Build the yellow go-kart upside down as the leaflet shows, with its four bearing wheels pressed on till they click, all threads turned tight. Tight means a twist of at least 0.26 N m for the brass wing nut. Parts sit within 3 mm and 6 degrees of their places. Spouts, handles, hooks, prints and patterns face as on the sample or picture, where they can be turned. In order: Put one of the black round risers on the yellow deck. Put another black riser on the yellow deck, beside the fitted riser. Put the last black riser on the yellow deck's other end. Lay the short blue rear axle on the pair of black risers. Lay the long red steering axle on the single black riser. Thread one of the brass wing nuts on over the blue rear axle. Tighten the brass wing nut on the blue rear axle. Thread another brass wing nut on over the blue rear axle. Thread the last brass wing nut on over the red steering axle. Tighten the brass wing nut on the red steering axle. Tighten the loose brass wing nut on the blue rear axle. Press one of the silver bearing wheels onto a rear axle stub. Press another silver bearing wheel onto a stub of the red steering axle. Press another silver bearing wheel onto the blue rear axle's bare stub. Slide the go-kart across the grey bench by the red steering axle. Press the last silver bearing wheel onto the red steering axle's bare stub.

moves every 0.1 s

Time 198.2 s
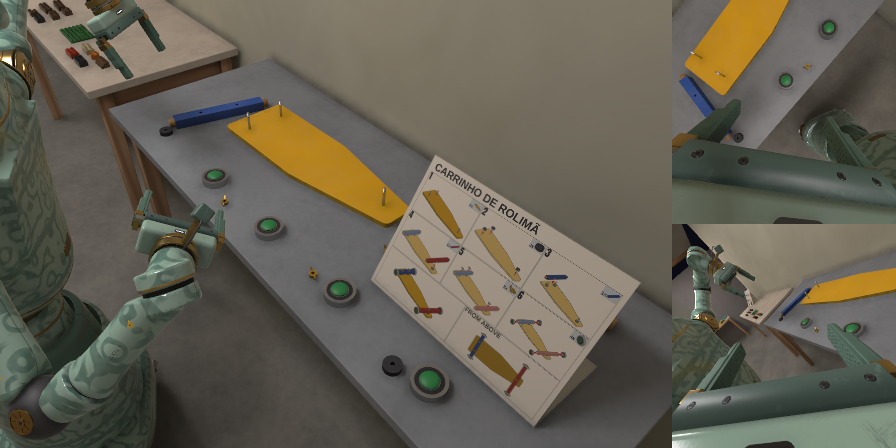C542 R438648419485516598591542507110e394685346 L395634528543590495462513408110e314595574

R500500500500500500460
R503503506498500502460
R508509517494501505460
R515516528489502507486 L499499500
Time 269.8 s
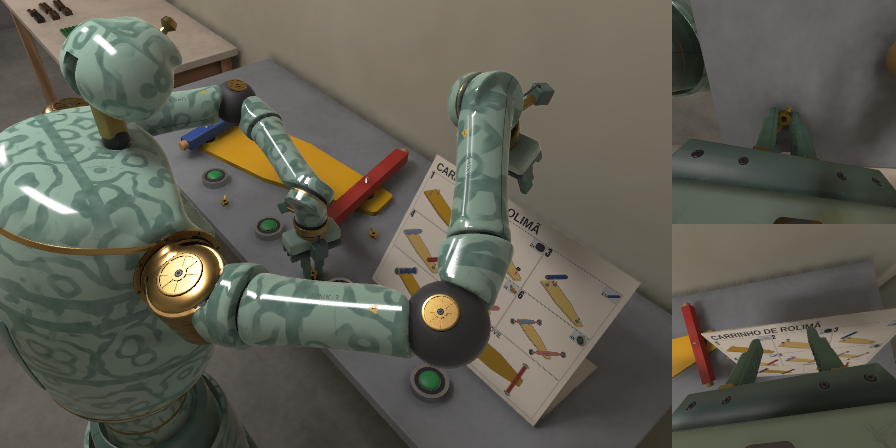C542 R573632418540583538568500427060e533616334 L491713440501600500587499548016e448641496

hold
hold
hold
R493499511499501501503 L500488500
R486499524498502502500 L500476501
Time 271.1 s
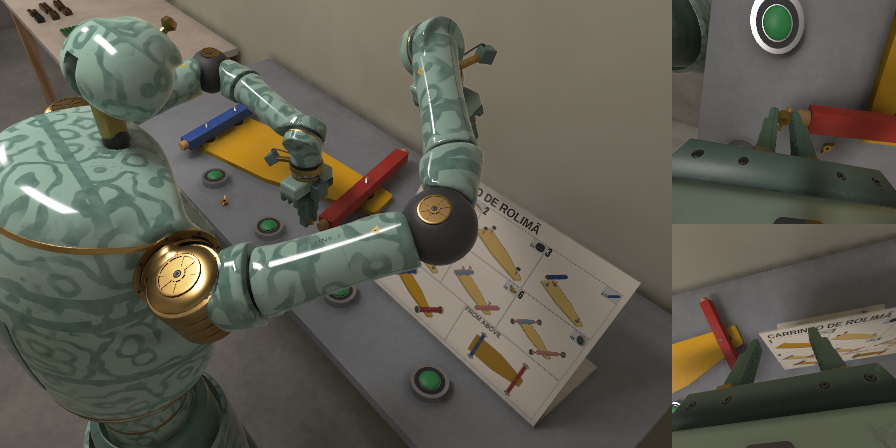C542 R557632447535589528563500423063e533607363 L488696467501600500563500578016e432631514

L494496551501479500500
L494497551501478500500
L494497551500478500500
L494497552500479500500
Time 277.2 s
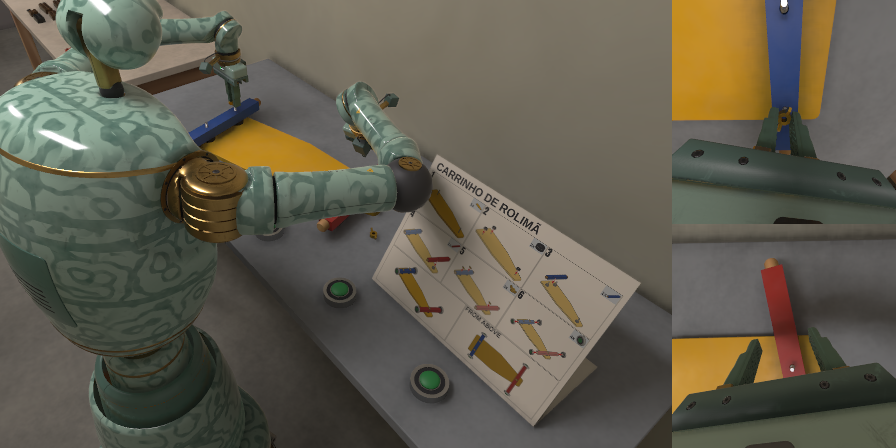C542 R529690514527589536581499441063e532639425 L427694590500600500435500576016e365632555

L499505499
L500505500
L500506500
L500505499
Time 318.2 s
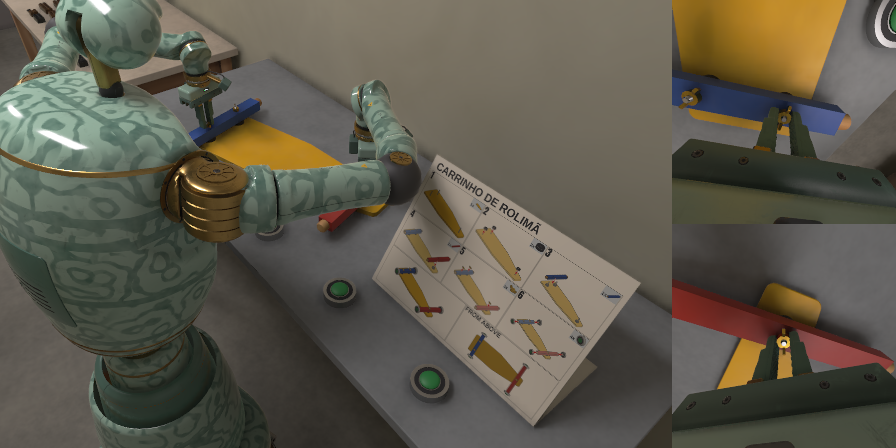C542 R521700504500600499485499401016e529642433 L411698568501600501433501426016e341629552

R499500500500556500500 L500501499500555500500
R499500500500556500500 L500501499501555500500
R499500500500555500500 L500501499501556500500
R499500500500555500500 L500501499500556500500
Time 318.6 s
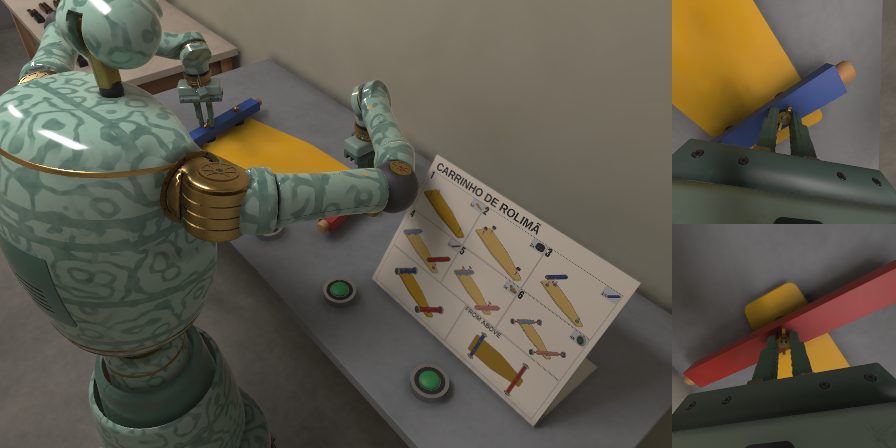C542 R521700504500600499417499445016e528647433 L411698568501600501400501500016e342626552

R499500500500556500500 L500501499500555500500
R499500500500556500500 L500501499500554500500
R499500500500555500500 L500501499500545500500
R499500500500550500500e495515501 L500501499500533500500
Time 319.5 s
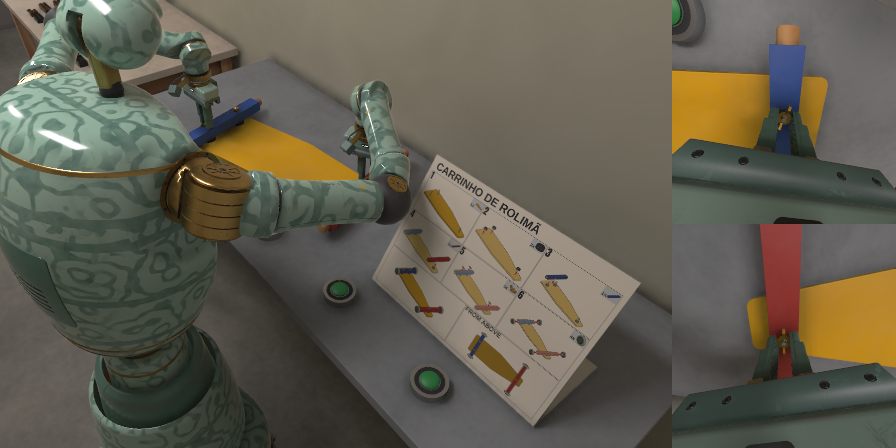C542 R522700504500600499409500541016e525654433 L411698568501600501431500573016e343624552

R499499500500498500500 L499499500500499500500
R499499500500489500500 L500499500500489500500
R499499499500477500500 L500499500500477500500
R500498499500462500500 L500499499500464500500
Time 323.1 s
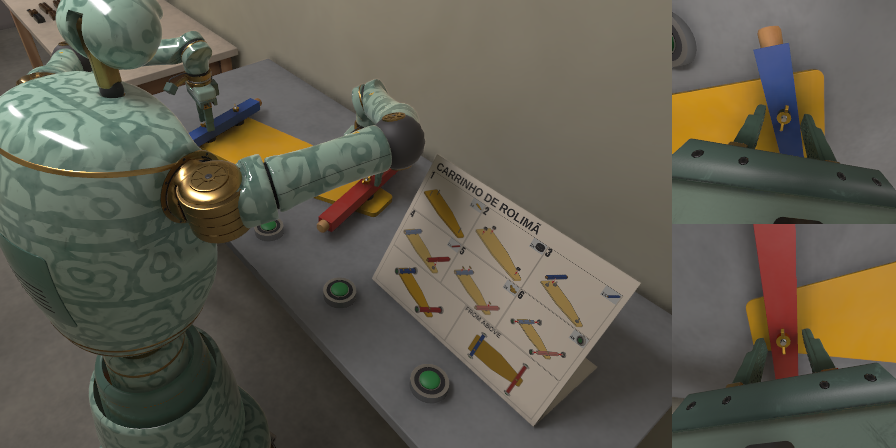C542 R521699504500600500411500545048e528624435 L411698568500600501448499585048e340644551

R500500500
hold
R500500499500501500460 L500499500500500499460
R500499499500501500460 L500500500500500499460
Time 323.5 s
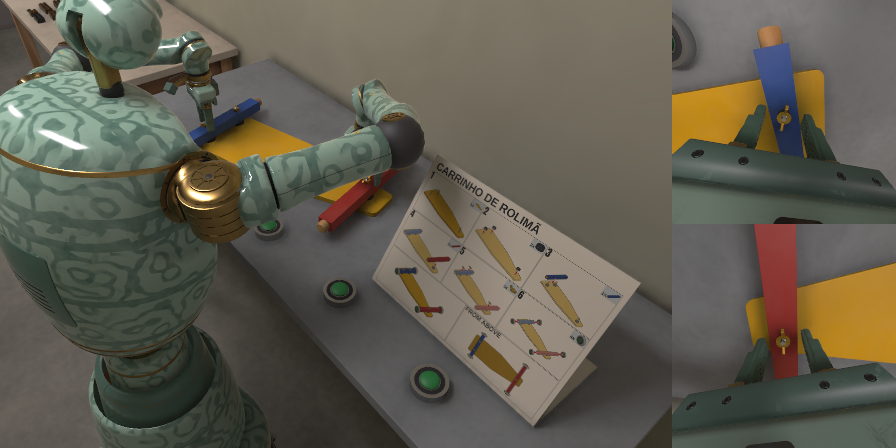C542 R522699504500600499411500545030e528624435 L411698568501600501448500585046e340644551

R499500499500500500470 L499500499500500500460
L499500499500500500483
R499500500500504500500 L500500499500503500500
R500500500500523500500 L500500500500523500500
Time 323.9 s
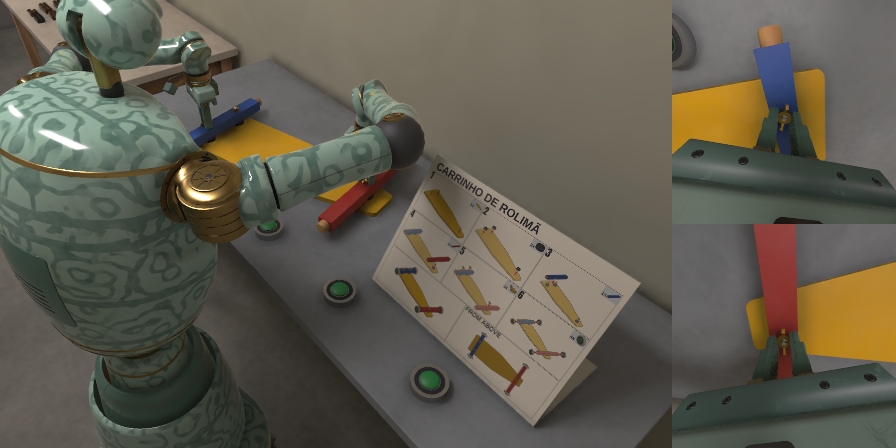C542 R522699504500600499412500547016e528624435 L411698568501600501449500586017e340644550

R500500500500544500500 L500500500500544500500
R499500500500554500500 L500500500500553500500
R499500500500555500500 L499500500500555500500
R499500500499555500500e501509499 L499500500500556500500
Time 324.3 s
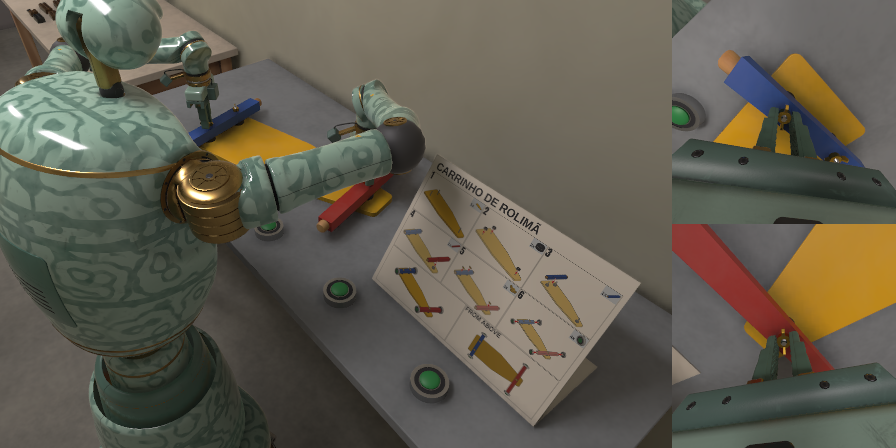C542 R522699504500600499465500594016e528626435 L411698568501600500520500598017e340641551

R499500500500556500500 L499500500501556500500
R499500500500556500500 L500500500501555500500
R499500500500555500500 L500500500501555500500
R499500500500555500500 L500500500501556500500e501489501
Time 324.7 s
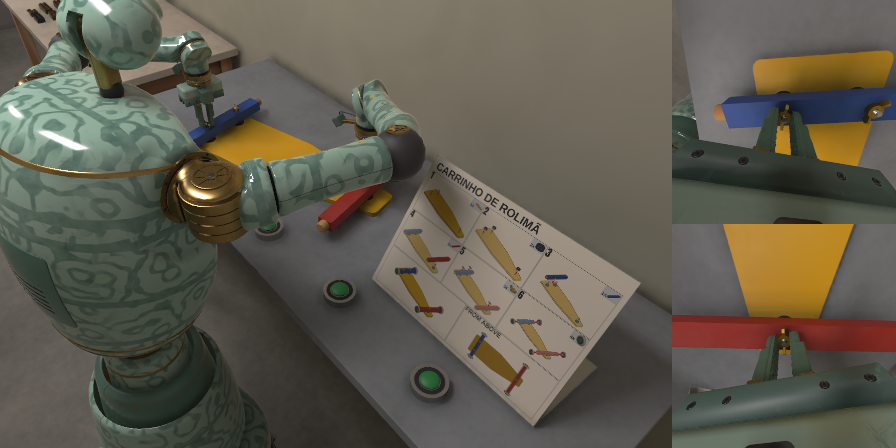C542 R522700504500600499545501589016e529630434 L411698568501600500585500552017e340638551

R499500500500556500500 L500500500501556500500
R499500500500556500500 L500500500501556500500
R499500500500555500500 L500500500501556500500
R500500501500555500500 L500500500501555500500
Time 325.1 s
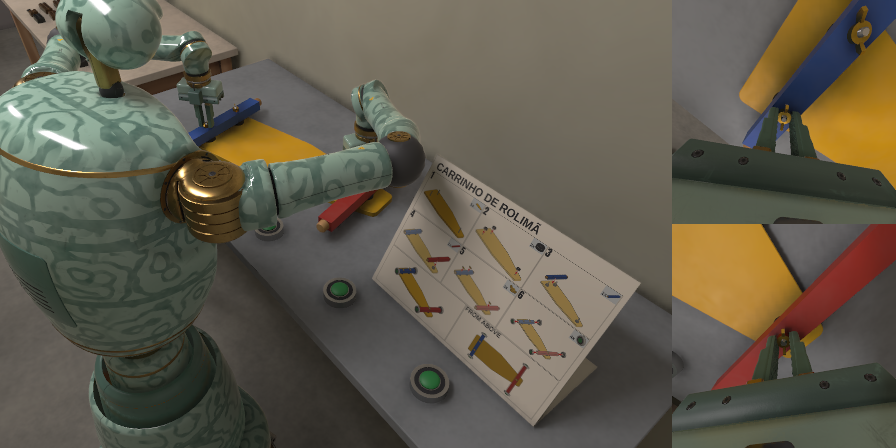C542 R521700504500600499596500527016e529633433 L411698568500600500596500471017e341635552

R500500501500555500500 L500500500501555500500
R500500500500556500500 L501500500500556500500
R499500500500556500500 L501500500500556500500
R500500500500556500500 L501500500500556500500
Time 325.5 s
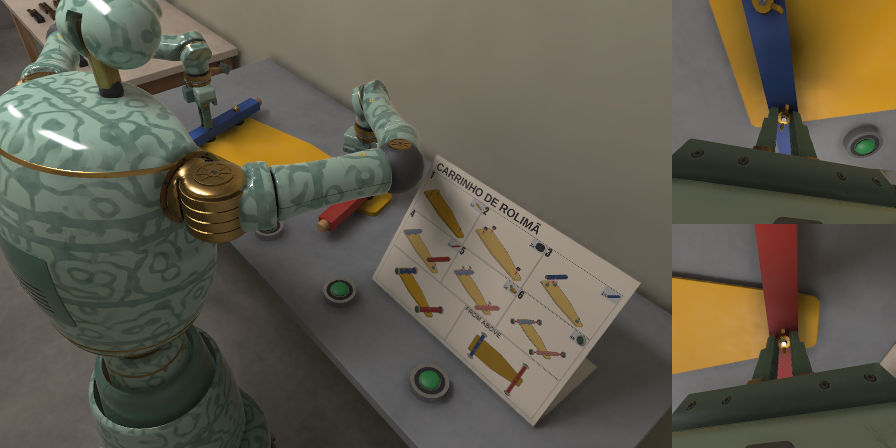C542 R521700504500600499585500447016e529636433 L411698568500600501544501410017e341632552

R500500500500555500500 L500500500500555499500
R500500500500555499500 L500500499500555499500
R500500500499556499500e498513501 L500500499501556500500
R500500499499556500500 L500500499501556500500
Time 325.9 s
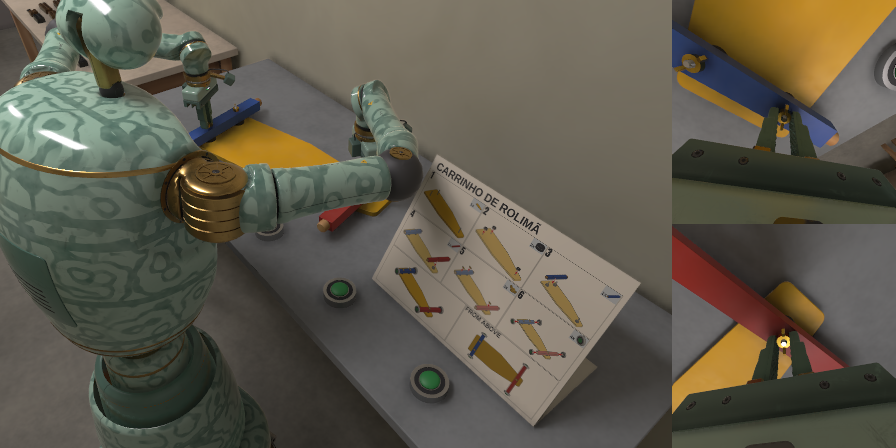C542 R522700504500600499518499402016e529641433 L411698568501600501463501407017e341630552

R499500499500555500500 L500500499500555500500e501490500
R499500499500556500500 L500500499500555500500
R499500500500556500500 L500500499500556500500
R499500500500555500500 L500500499500556500500
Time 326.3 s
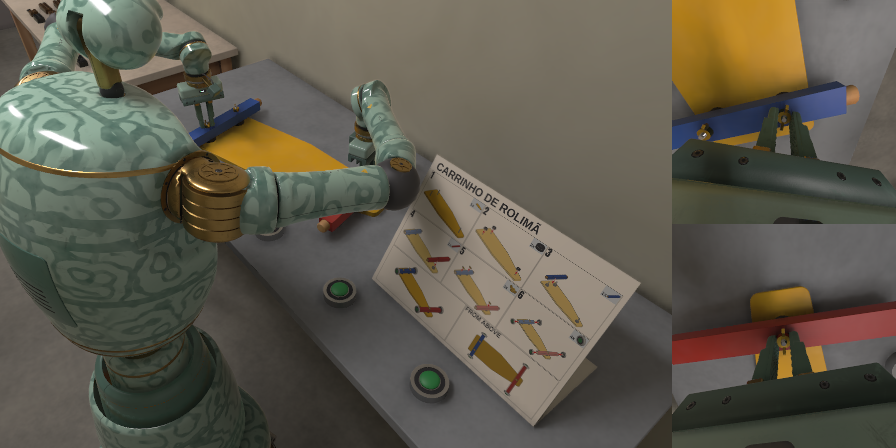C542 R522700504500600499439499421016e528646433 L411698568501600501407501464017e342626552

R499500500500555500500 L500500499500556500500
R499500500500555500500 L500500499500555500500
R499500500500555500500 L499500499500554500500
R499500500500551500500 L499500499500547500500
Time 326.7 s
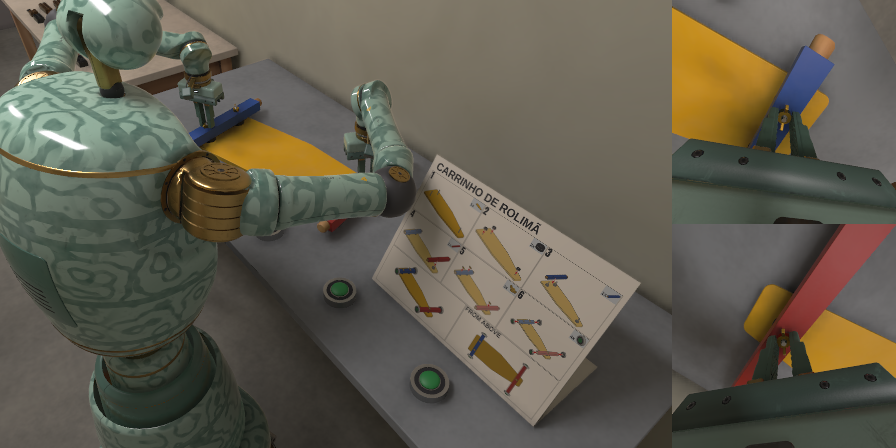C542 R522700504500600498400500491016e527650433 L411698568501600500410500544017e343624552

R499500500500544500500 L499500500500537500500
R499500500500526500500 L500500500500521500500
R499500500500509500500
L499500500500501500500
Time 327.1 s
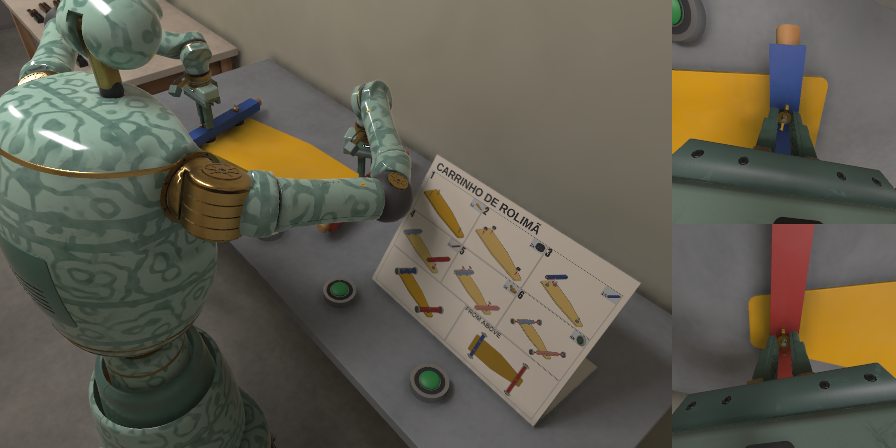C542 R522700504500600498405500532016e526653433 L411698568501600500431500572017e343623552

hold
hold
R499499500500500500532 L500500500500501500531
R499499500500498500500 L500500500500499500500
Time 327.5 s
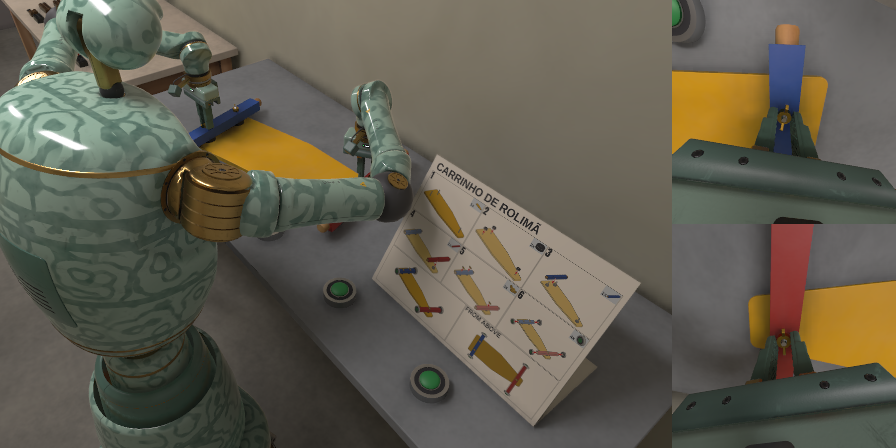C542 R521700504500600498405500532034e526653433 L411698568501600500432500573035e343623552

R499499500500489500500 L500500500500489499500
R500499499500477500500 L499499500500477499500
R500498499501463500500 L499498499500464500500
R500498499500453500500 L500497499500454500500
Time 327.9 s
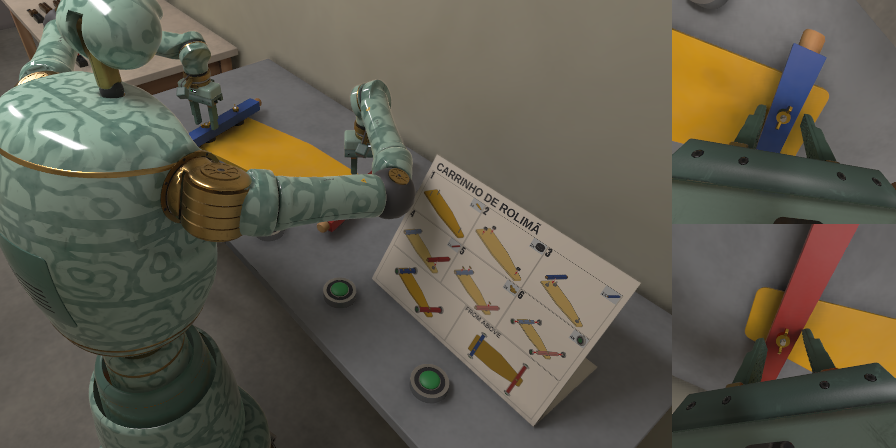C542 R521699504500600499400500490048e527651433 L411698568501600501408501539048e342625552

R500498499500448500500 L500497500500449500500
R500497500500447500500 L499498500500447500500e500501500
R500498500500447500500 L500498500500447500500
R500499500500448500500 L500498499500448500500
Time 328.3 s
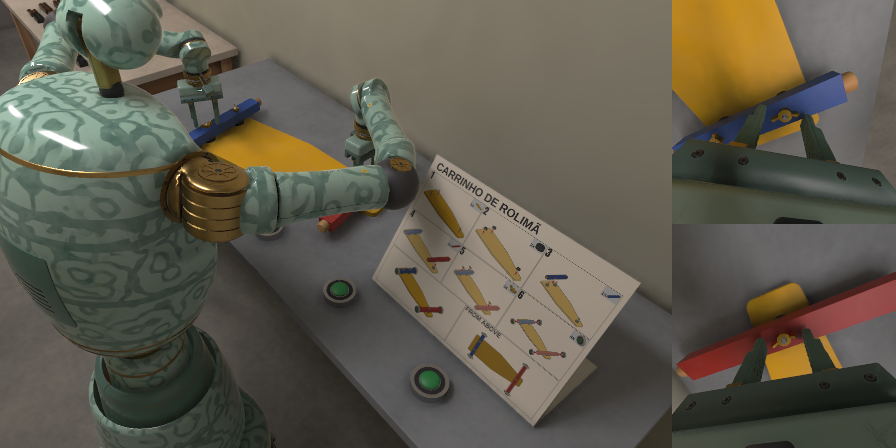C542 R521699504500600498437499423048e528645433 L411697568501600501407501463048e342626552

R500499499500448501500 L499500499500448500500
R500499499500447501500 L500500500500448500500
R500499500500447500500 L500500500500447500500
R500499500501447500500 L500499499500447499500
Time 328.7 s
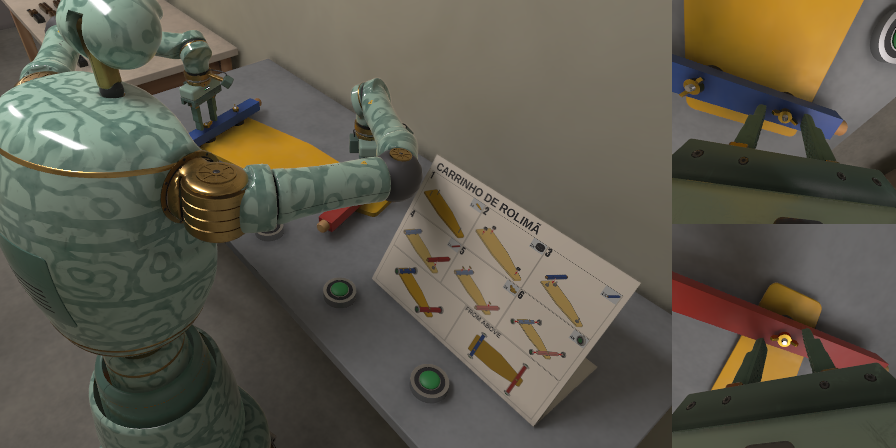C542 R522699504500600498510498401048e529641433 L411697568500600501460501408048e342628552

R499499500501447500500 L499499499500448499500
R499500499500447500500 L499500499500448500500
R500499499500447500500 L500500500500448500500
R500499500500447500500 L500500500500448500500
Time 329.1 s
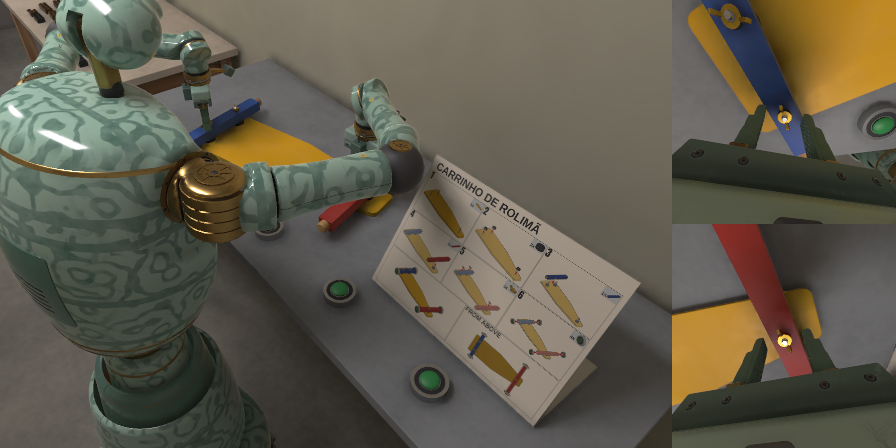C542 R522699504500600499578499438048e529636433 L411697568501600501536501407048e341631552

R500499500500447500500 L500499500500448500500
R500499499500447501500 L500499499500447500500e500503500
R500500499500447501500 L500500499500447500500
R500500500500447500500 L500499499500448500500
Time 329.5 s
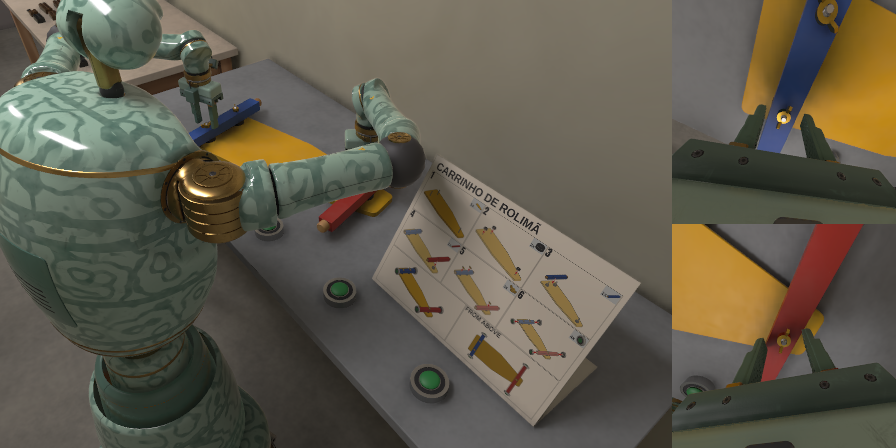C542 R522699504500600499600500502048e529633433 L411697568500600501587500451048e341633552

R499499500500447500500 L499499500500448500500
R499499500500447500500 L499500500500448500500
R500499499500447500500 L500500500500448500500
R500499499500447501500 L500500499500448499500
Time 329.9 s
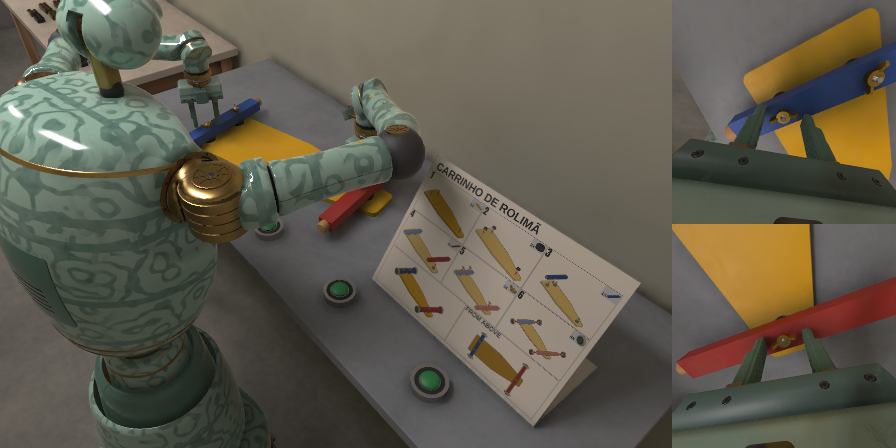C542 R522699504500600499561501579048e529630434 L411697568500600500593500536048e341636552

R499499500500447501500 L500499499500447500500
R499500500500447500500 L500499499500447500500
R500500499500447500500 L500499500500448500500e500504500
R500499499500447501500 L499500500500448500500
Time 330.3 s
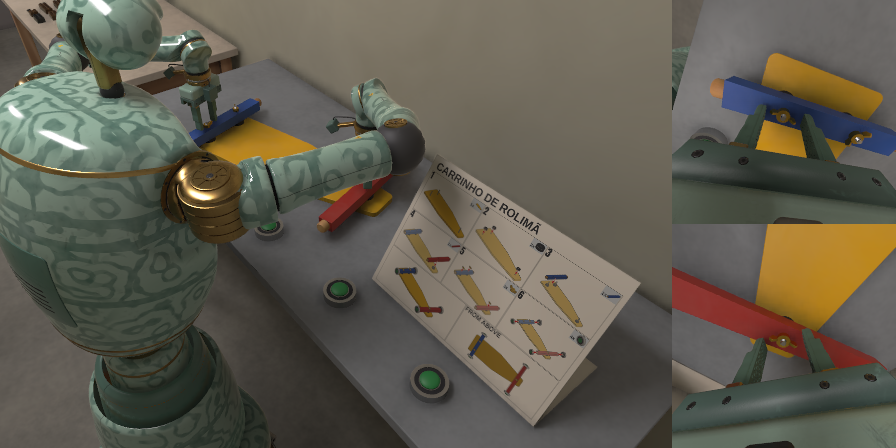C542 R521699504500600499486501599048e529627435 L411697568500600501541499591048e340639551

R500500499500447501500 L499501500500448500500
R500501500500447500500 L500502499500448500500
R500502500500447500500 L500502499500448500500
R500501500500451500500 L500501500500451499500
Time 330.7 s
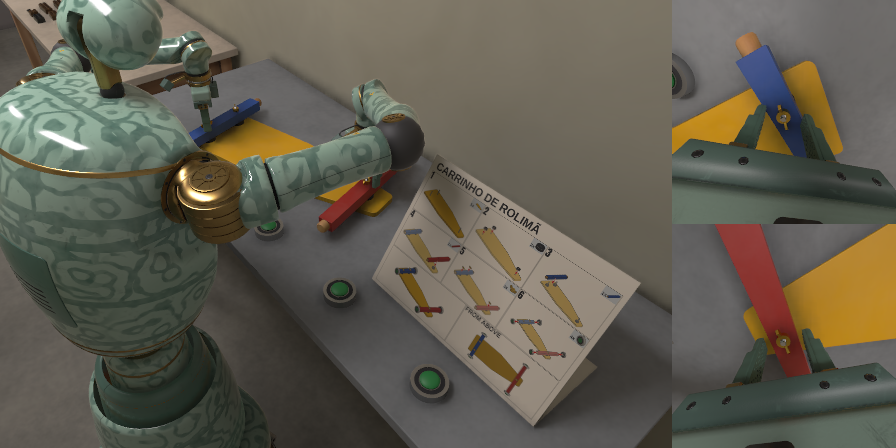C542 R522700504500600499420501560048e528625435 L411698568500600501465499594048e340643551

R500500500500469500500 L500501499500469499500
R499500499500489500500 L500500499
L500499500500499500500
R500500499
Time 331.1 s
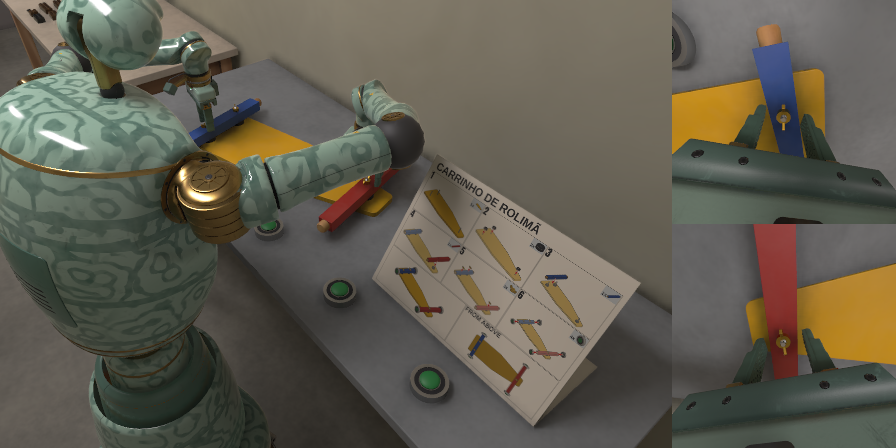C542 R521700504500600499410500545048e528624435 L411698568501600501448500586048e340645551

hold
hold
R500499500500500500460 L500500499500500500460
R500500500500500500460 L500500499500500500460
R499500500501500500460 L499500499500500500464
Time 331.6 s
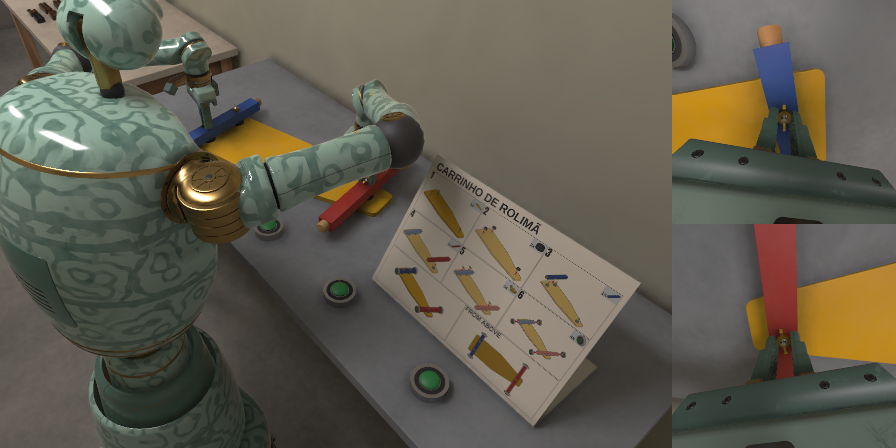C542 R522700504500600499411501545017e528624436 L411698568501600501448500586016e340645551

R499500500501504500482 L499500500500504500500
R499500499500523500500 L499500500500523500500
R499500499500544500500 L499500500500543500500
R500500500500554500500 L499500500500553500500
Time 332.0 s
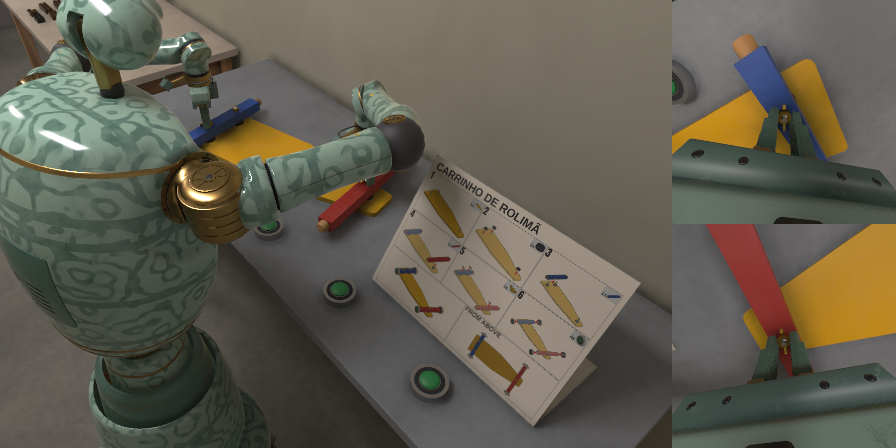C542 R522700504500600499430501572016e528625435 L411698568501600500479500598016e340643551

R500500500500555500500 L499500500500555500500e500490501
R500500500500555500500e501509498 L500500500501556500500
R500500500500556500500 L500500500501556500500
R499500500500556500500 L500500500501556500500
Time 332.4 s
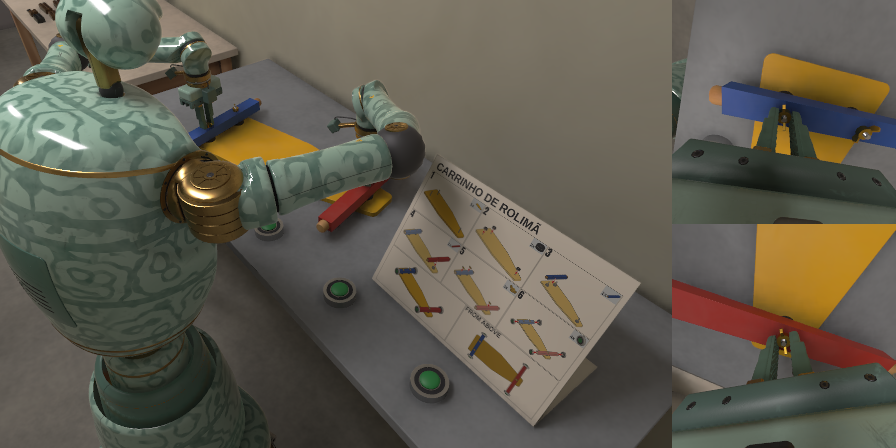C542 R522700504500600499516501599016e529628434 L411699567501600500566499575016e340639551

R499500500500555500500 L500500500501555500500
R499500500500555500500 L500500500501555500500
R499500500500556500500 L500500500501556500500
R500500501500556500500 L500500501501556500500
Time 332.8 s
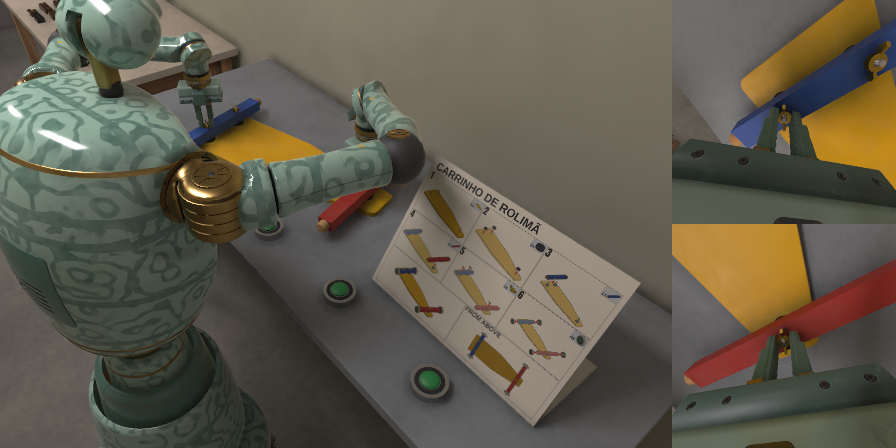C542 R521700504500600499584500555016e529631434 L411699567500600501600500502016e340636551

R500500501500555500500 L500500501500556500500
R500500500500555500500 L500500500500556500500
R499500500499556500500 L500500500500555500500e501490501
R499500500499556500500 L500500499500555500500
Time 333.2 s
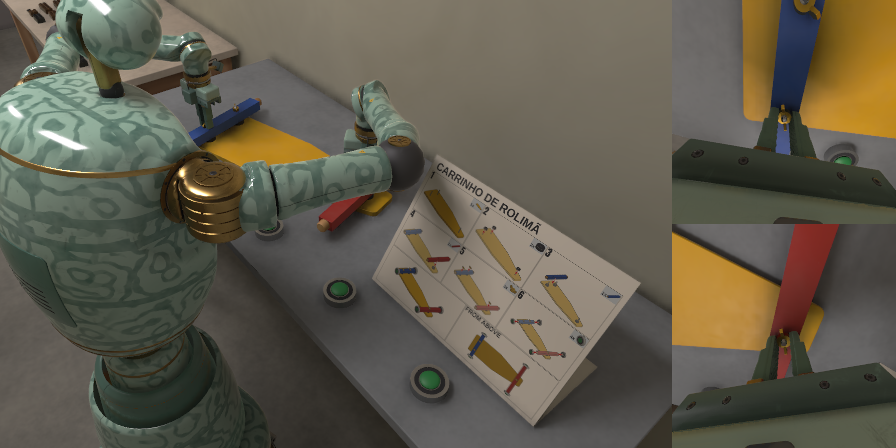C542 R521700504500600499597500476016e529635433 L411699568500600501569500428016e341633552

R500500500500556500500 L500500499500556500500
R500500500500556500500 L501500499500556500500
R500500499500555500500 L501500499500555500500
R500500499500555499500 L500500499500555500500
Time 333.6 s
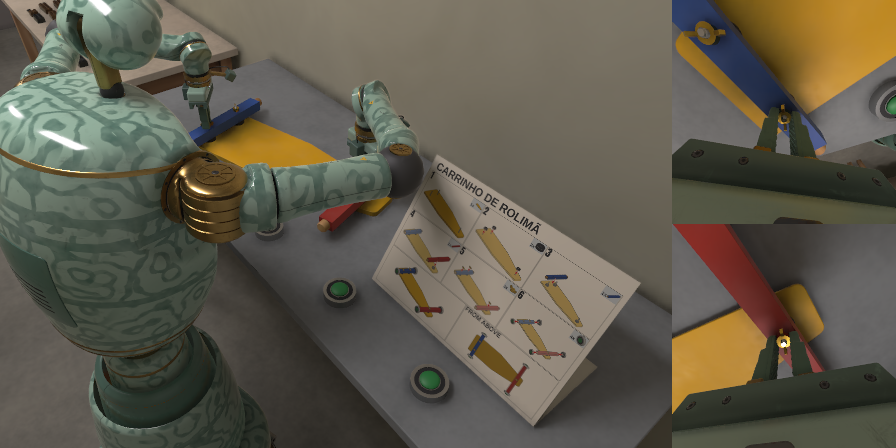C542 R522700504500600499548499412016e529638433 L411699568500600501493501400016e341630552

R500500499499555499500 L500500499500556500500
R500500499499556500500 L500500499501556500500
R499500499500556500500 L500500499501556500500
R499500499500556500500e497514501 L500500499500555500500
